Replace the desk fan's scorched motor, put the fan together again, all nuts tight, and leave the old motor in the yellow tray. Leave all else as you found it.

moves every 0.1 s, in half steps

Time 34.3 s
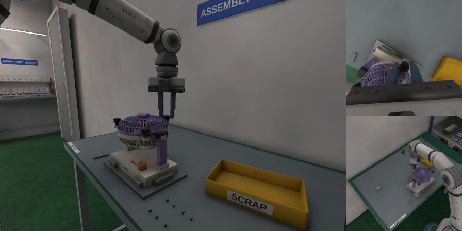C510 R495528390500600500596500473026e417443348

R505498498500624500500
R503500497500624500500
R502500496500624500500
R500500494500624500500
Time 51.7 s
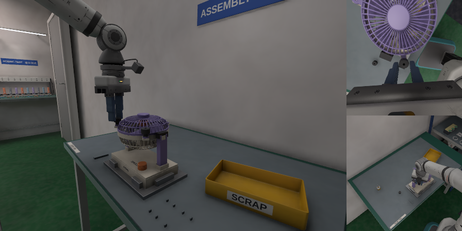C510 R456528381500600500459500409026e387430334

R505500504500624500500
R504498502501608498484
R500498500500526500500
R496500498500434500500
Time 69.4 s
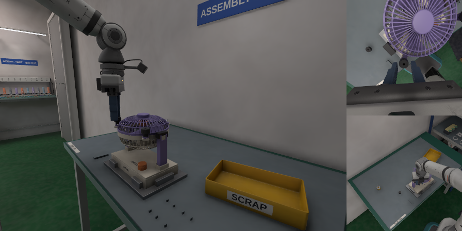C510 R456527380500600500502500400031e386429334

R502500505501624498500
R503500503501624498500
R503500503500624500500
R503500503500608500484
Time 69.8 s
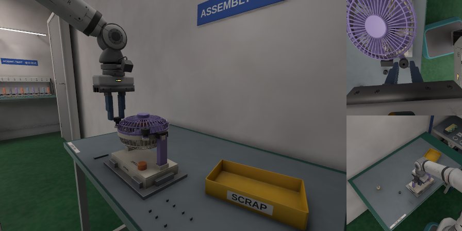C510 R456528381500600500423500436026e387430335

R502500501500526500500
R496498498500434500500
R495498496500386500500
R497500497500376500500
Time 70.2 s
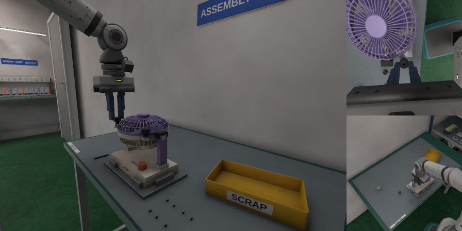C510 R456528381500600500440500420020e387430334

R498500495502376501500
R498500495502376501500
R500500494500376500500
R500500496500390500510
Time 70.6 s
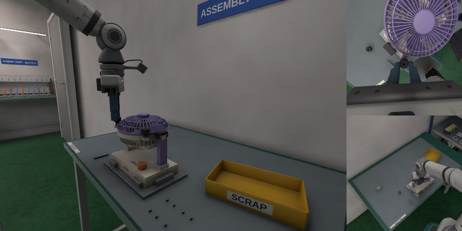C510 R456528380500600500525500403020e386429334

R501500498500474500506
R499500502500566500500
R498498506500614500500
R500498506500624500500
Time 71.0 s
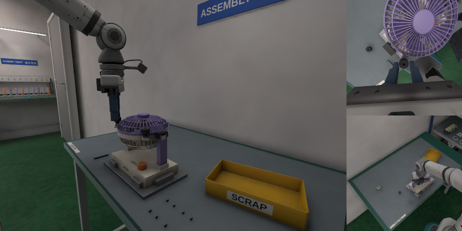C510 R456528380500600500502500400026e386429334

R502500505500624500500
R503500503498624499500
R503500503498624499500
R503500503500608500484
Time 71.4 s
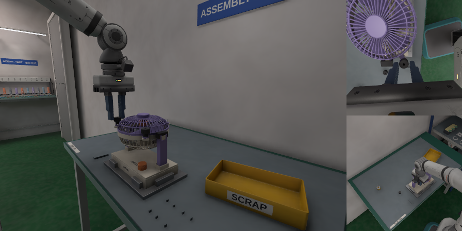C510 R456528381500600500423500436026e387430335

R502500501500526500500
R499498497500434500500
R495498496502386501500
R498496495502376501500
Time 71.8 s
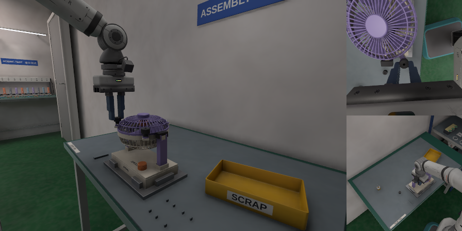C510 R456528381500600500440500420020e387430334

R498496495500376500500
R498496495500376500500
R500498496499376502500
R502498494499384502500
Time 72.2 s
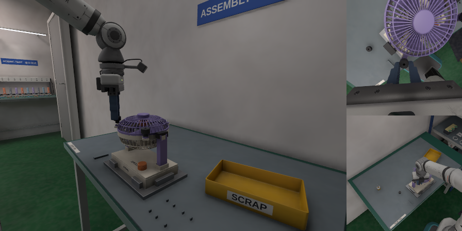C510 R456527380500600500525500403020e386429334

R502498496500424500500
hold
hold
hold
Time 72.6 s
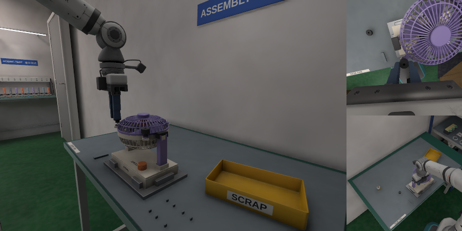C510 R456527380500600500555500417020e386429334

R500476500
R498456506500498500500
R486456529500496500500
R474478558500496500500
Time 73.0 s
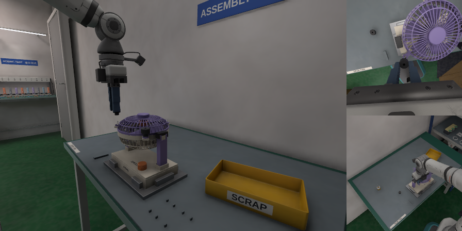C510 R455520382500600500557500418020e384429333

R462512586500494500500
R455544598500490500500
R459580587502490501500
R469606565502490501500
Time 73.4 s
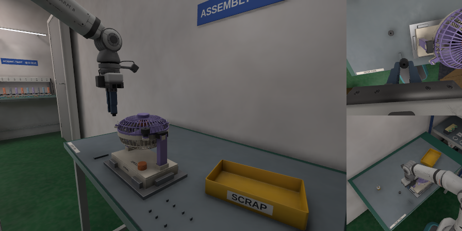C510 R446528400500600499561499421020e388431341

R479624541502490501500
R487628525502490501500
R494616510502492501500
R497594501
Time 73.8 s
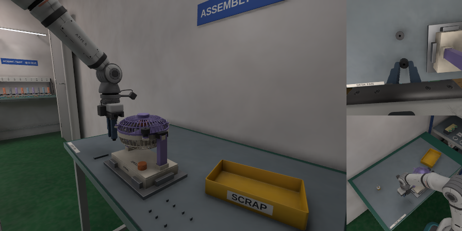C510 R443554407500600500567500425020e397436353

R498562499500498500500
R500534500
R500514500
hold
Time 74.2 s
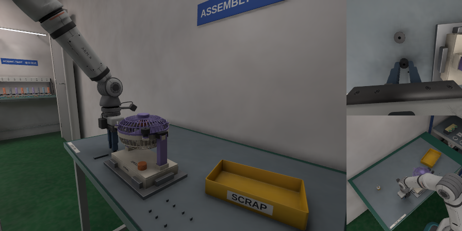C510 R443563407500600500567500426020e400439358

hold
R501500498500500500510
R501500498500500500506
hold
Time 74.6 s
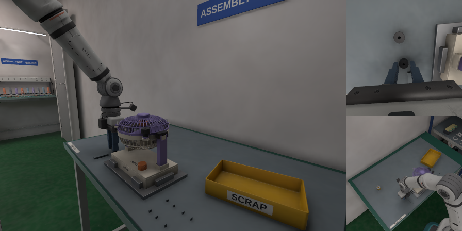C510 R443563407500600500567500426030e400439358

hold
hold
hold
R500470500500498500500
R501438498500496500500
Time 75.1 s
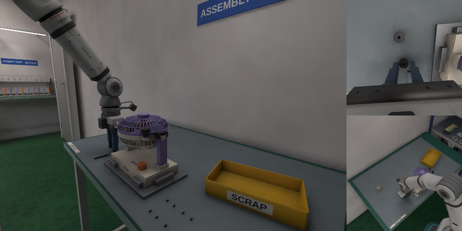C510 R443561407500600500568500426026e400438357

R506402492501492498500
R514382482500486500504
R525374465500484500500
R537382448500484500500
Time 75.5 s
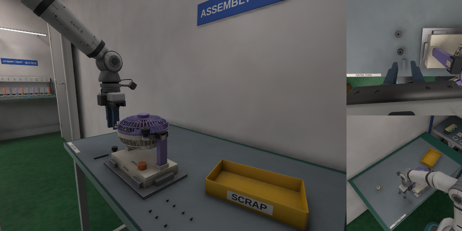C510 R446538403500600500574500432030e391432345

R551398430500484500500
R561416415499484502500
R569436401499484502500
R574454394498484499500
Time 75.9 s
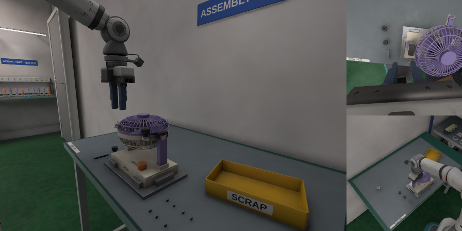C510 R458519385499600501581501441030e387430335

R578470390498484499500
R579484388498484499500
R579498388500484500500
R574510394498486499500
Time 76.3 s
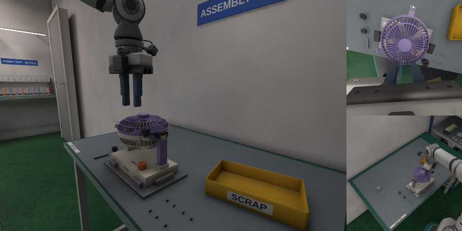C510 R474515363500600501587501451030e391430331

R557528420498488499500
R536540450498490499500
R516530476
hold
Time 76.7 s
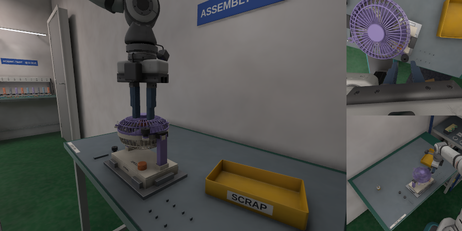C510 R482521350500600500591501458030e398432330

hold
hold
R500514500
R500526500
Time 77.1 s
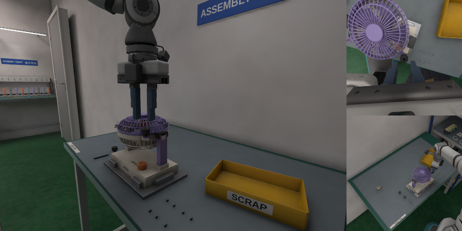C510 R483522350500600500591500457030e398432330

R499534502
R499532502
R500522500
R501512498500500500480
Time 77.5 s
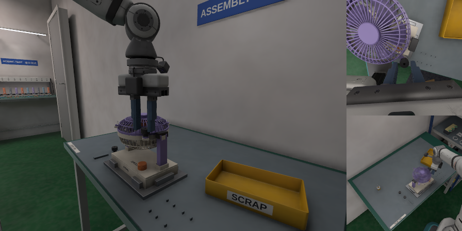C510 R483528351500600500590500457030e400433330

hold
hold
hold
hold
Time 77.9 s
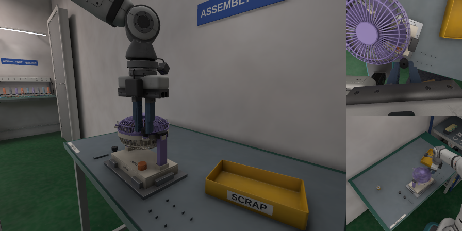C510 R483528350500600500590500457020e401433330

hold
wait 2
R502500501500458500500
R504500500500414500500
R504500500502394501500
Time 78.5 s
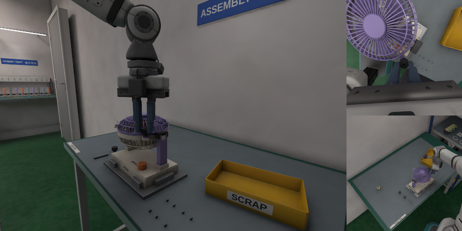C510 R483528350500600500599500485019e401433331

R504500502502392501500
R504500502502392501500
R503500503502392501500
R503500503502394501500
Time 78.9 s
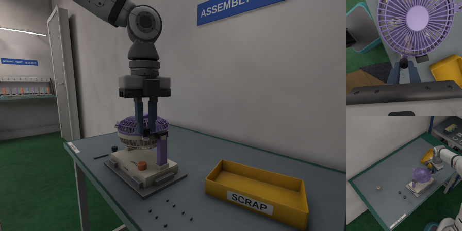C510 R484528351500600500581500559019e402433331

R501500503502408501510
R499498502500486500507
R496498498500570500500
R494500498500614500500
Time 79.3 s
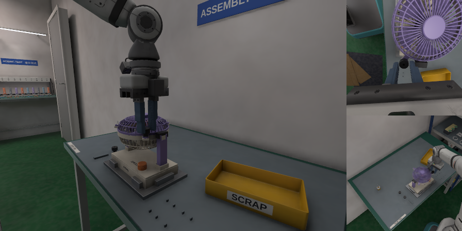C510 R484528351501600500572500569026e402433331

R495500496500624500500
R496500498500626500500
R496500500500624500500
R495500502500624500500
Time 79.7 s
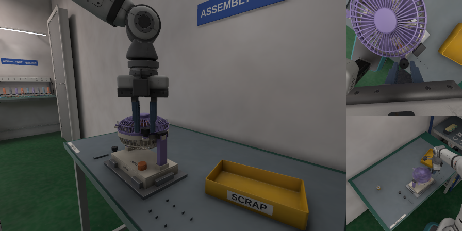C510 R483528350500600500599500487026e401433330

R495500502500608500484
R498498499500524500500
R503498499500434500500
R505498498500386500500
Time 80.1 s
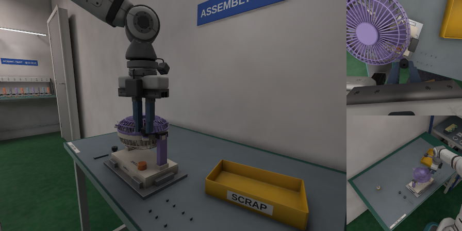C510 R483528351500600500594500466020e401433330

R504498500502376501500
R506498500502376501500
R506498502500376500500
R506498502500376500500
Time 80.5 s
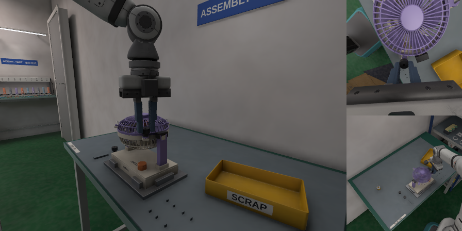C510 R484528351500600500585500552019e402433331

R503500503500392500510
R500498500500474500507
R499498497500566500500
R497500497500614500500
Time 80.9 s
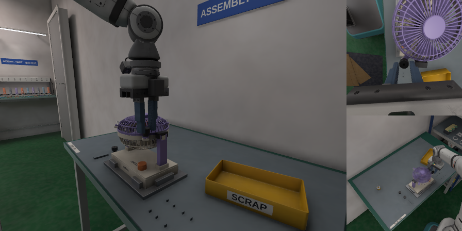C510 R484528351500600500572500569026e402433331

R494500498500624500500
R494500500498624499500
R494500500498624499500
R496500500500624500500
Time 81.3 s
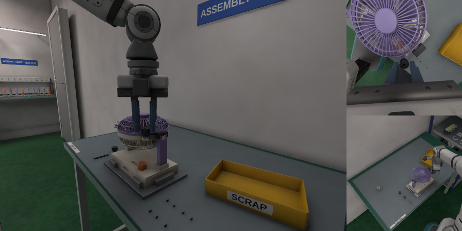C510 R483528350500600500599500487026e401433330

R496500500500608500484
R498500499500526500500
R503500499500434500500
R504498500500386500500
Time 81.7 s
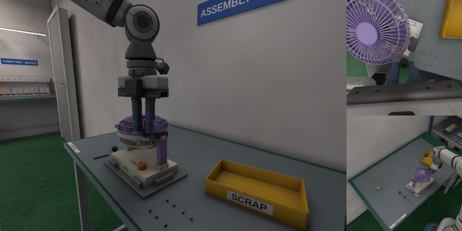C510 R483528350500600500594500466021e401433330

R506498500500376500500
R506498502502376501500
R506500502501376503500
R503500503500376500500
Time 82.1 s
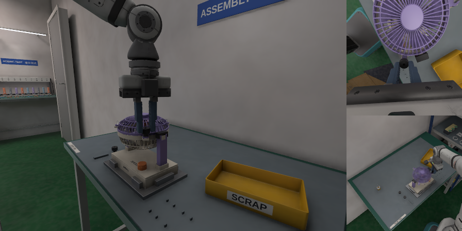C510 R484528351500600500585500552020e402433331

R503500503500392500510
R499498502500474500506
R496498498500566500500
R494500498500614500500
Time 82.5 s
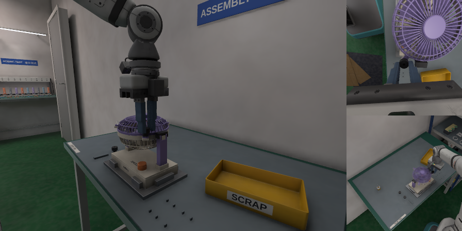C510 R484528351500600500572500570020e402433331

R494498498500624500500
R496498498500624500500
R496500498500624500500
R496500500500626500500
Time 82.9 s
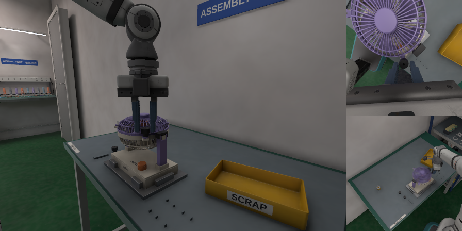C510 R483528350500600500599500488026e401433330

R495500502500608500484
R497500501499524502500
R503500499499434502500
R504500500500386500500
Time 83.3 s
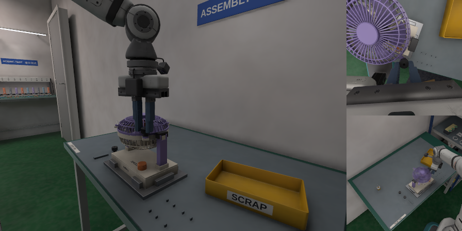C510 R483528350500600500594500466020e401433330

R506500500502376501500
R506500502502376501500
R506500502500376500500
R503500503500376500500
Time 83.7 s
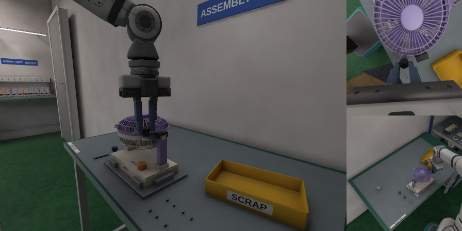C510 R484528351500600500585500552020e401433331

R503500503500392500510
R500500500500474500506
R498500499500566500500
R497500497500614500500
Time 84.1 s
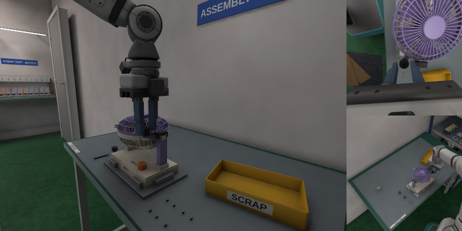C510 R484528351500600500572500570026e402433331

R494500498500624500500
R494500498500624500500
R494500500500624500500
R496500500500624500500
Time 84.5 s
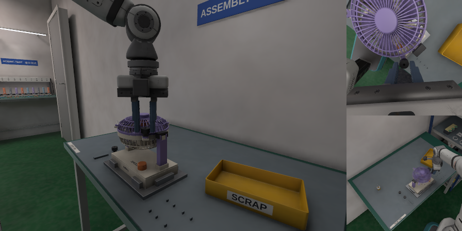C510 R483528350500600500599500487026e401433330

R497498503500608500484
R500498500500526500500
R503500499500434500500
R505500498500386500500
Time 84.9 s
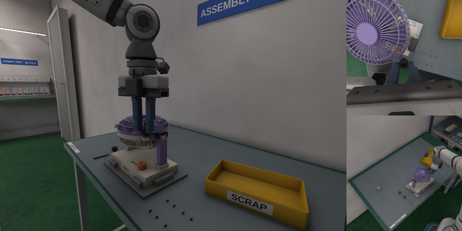C510 R483528350500600500594500467020e401433330

R504500500500376500500
R504500500500376500500
R506500502500376500500
R506500502500376500500
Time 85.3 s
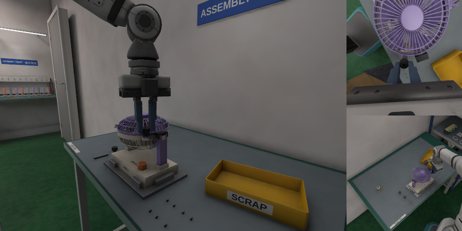C510 R484528351500600500585500553019e401433331

R503500503500384500500
R501500503499426502500
R502500501499470502500
R500500500
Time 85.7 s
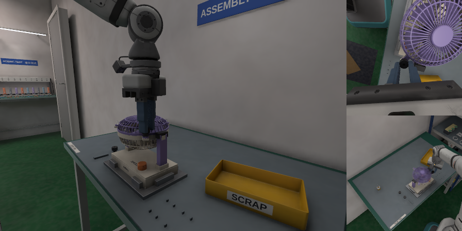C510 R484528351500600500544500590019e402433331

hold
R500500500500508500510
R499500497500550500507
R497500497500596500500
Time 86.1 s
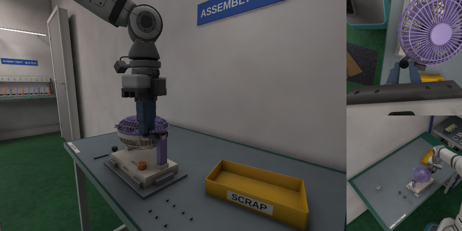C510 R484528351500600500556500583025e402433331

R495500496500620500500
R494500498500624500500
R496500498500624500500
R496500500500624500500
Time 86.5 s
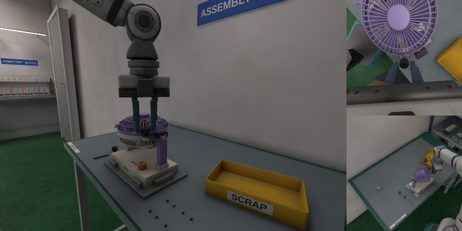C510 R483528350500600500600500510026e401433330

R495500502500624500500
R495500502500608500484
R500498500499526502500
R503498499499434502500
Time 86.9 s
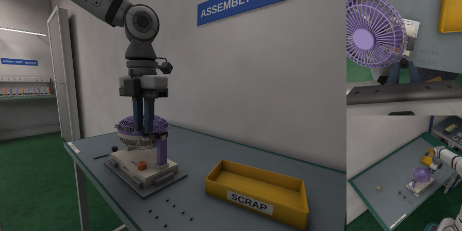C510 R483528351500600500586500450020e401433330

R503498497500386500500
R505498498500376500500
R504498500500376500500
R504498502500376500500
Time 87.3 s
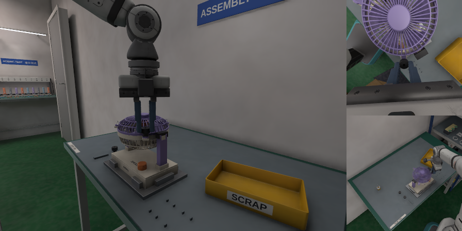C510 R483528351500600500595500532019e401433330

R504498502500376500500
R504498502499392502510
R502498501499474502507
R499498497500566500500
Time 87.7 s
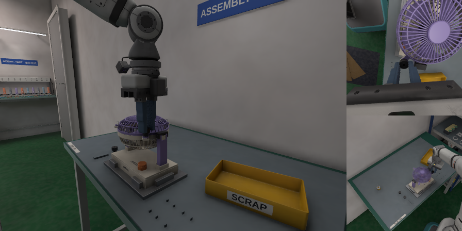C510 R484528351500600500558500581022e402433331

R495500496500614500500
R494500498500624500500
R494500498500624500500
R494500500498624499500
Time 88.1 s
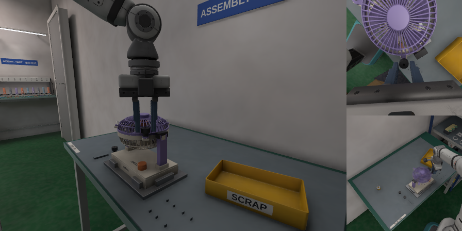C510 R483528350500600500600500510026e401433330

R495500502498624499500
R497500503500608500484
R500500500500526500500
R503500497500434500500
